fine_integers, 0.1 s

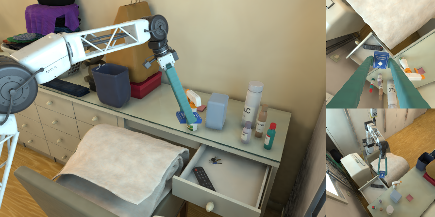R 1011 8 367, 32 -18 -93, 44 90 -2, 71. Camera 319 -671 957, 54 67 -51, 77 -63 0
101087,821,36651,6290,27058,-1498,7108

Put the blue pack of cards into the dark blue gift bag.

99018,7024,38205,4566,27452,-843,6645
